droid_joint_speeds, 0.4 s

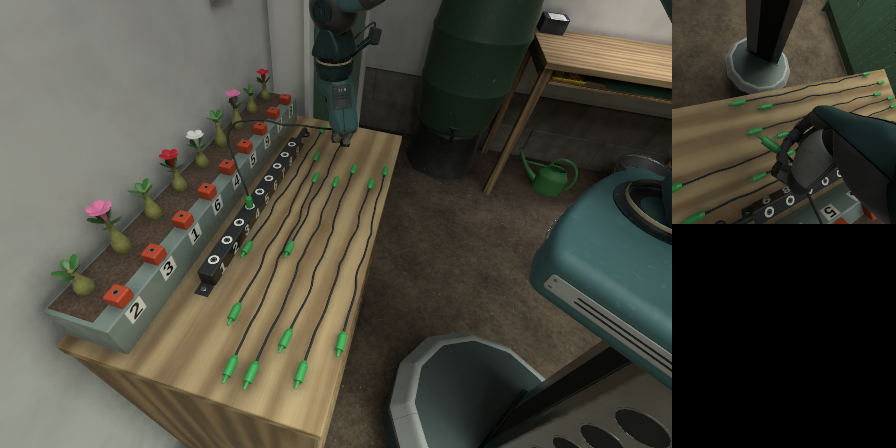R joints -21 38 90 55 -136, 575 166 957, 51 -25 -82, -77 29 -57, 0, tips 18 38 106, 19 51 108, 7 45 62. Torso joints 657. Base. Camera 112 580 1335, 50 -47 -72, -64 -77 6

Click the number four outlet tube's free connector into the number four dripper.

[-0.34, -0.58, 0.94, -1.54, 0.66, 1.00, 0.002, 0.003, -0.002, 0.002, 0.000, -0.002, 0.000, 0.000, 0.000, 0.000, 0.000, 0.000, 0.000]
